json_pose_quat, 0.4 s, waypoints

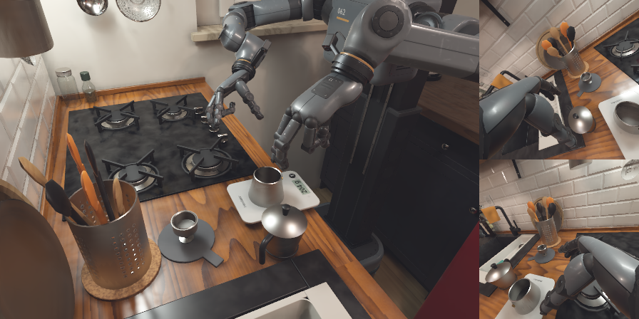R 557 132 163, 0 73 -68, 100 0 0, 96, tips 17 -13 122, 29 106 123, 6 107 125, -13 40 67. L 543 401 235, -2 0 -100, -98 -17 2, 87, tips 17 5 124, 28 -100 125, 6 -99 125, -13 -40 67. Camera 827 774 536, -32 -75 -58, -92 38 2
{"right": {"position": [0.557, 0.132, 0.163], "rotation": [0.282, -0.647, -0.649, -0.284], "gripper": 0.096, "thumb": [0.017, -0.013, 0.122], "index": [0.029, 0.106, 0.123], "middle": [0.006, 0.107, 0.125], "ring": [-0.013, 0.040, 0.067]}, "left": {"position": [0.543, 0.401, 0.235], "rotation": [0.005, 0.766, -0.643, -0.007], "gripper": 0.087, "thumb": [0.017, 0.005, 0.124], "index": [0.028, -0.100, 0.125], "middle": [0.006, -0.099, 0.125], "ring": [-0.013, -0.040, 0.067]}}

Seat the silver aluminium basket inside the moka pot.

{"right": {"position": [0.534, 0.192, 0.086], "rotation": [0.385, -0.590, -0.594, -0.388], "index": [0.029, 0.106, 0.124]}, "left": {"position": [0.674, 0.346, 0.189], "rotation": [0.002, 0.811, -0.585, 0.001], "gripper": 0.090, "thumb": [0.017, 0.007, 0.124], "middle": [0.006, -0.100, 0.125]}}
